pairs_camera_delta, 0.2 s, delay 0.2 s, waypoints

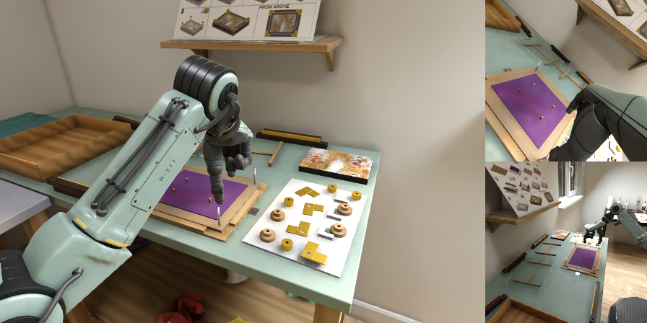R -35 42 622, 4 88 47, 20 -46 86, 54, tips 19 5 148, 19 104 150, 7 53 90, -13 48 80. Base. Camera 411, -3 -89 -46

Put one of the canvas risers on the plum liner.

position x=+14 y=+10 z=-10 rotation rx=-0.8 ry=-2.3 rz=-0.9 grip=-14 thumb thumb_x=+1 thumb_y=+10 thumb_z=-7 index index_x=+1 index_y=-11 index_z=-13 middle middle_x=+0 middle_y=+0 middle_z=+0 ring ring_x=+0 ring_y=+0 ring_z=+0
